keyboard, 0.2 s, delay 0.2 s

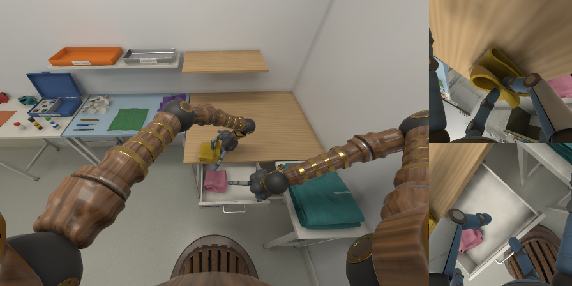R 221 795 337, 1 93 37, -5 37 -93, 57, tips 0 -38 179, 146 0 157, 0 38 179, -144 0 159. L 6 827 586, -59 81 5, 80 59 -8, 14, tips 0 19 179, 145 0 159, 0 -15 176, -146 0 157. Base. Head 0 52. Camera 1658, 0 79 61, 100 0 0

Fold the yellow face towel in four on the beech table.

L> d1 r1 s1 z21 thumb 0 3 0 middle 0 -4 0
